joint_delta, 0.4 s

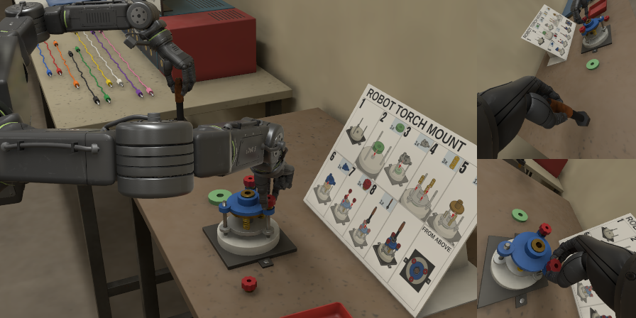R joints 103 41 -117 97 102 -33 -6, 553 -102 117, 0 0 -100, 56 83 0, 19, tips 14 25 104, 21 56 105, 5 57 105, -9 36 47, -18 35 43. L joints 102 87 -99 110 104 -58 -21, 464 361 189, 0 0 -100, -76 65 0, 15, tips 13 -24 105, 18 -53 106, 3 -50 105, -10 -45 102, -23 -46 92. Torso joints 706. Base. Camera 260 -1041 715, 22 86 -46, 97 -25 -2

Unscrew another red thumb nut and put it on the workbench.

R515494494504485496539505t500497500i500503500m500503500r500499499l500500500 L500500500499500499500485t502485495i499514495m501501499r500500500l500500500 B500500500
